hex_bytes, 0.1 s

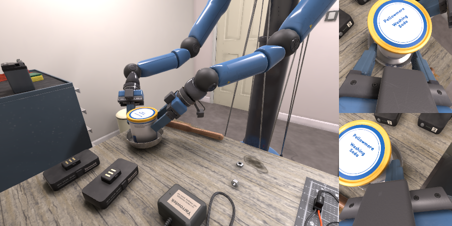R -168 290 570, 1 68 -74, -100 -1 -2, 0. L -61 282 538, -76 65 5, 6 0 100, 74. Camera 367, -3 42 91, 100 6 0

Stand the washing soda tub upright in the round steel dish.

7B48947B276A8188849307CF8047C6800800800000
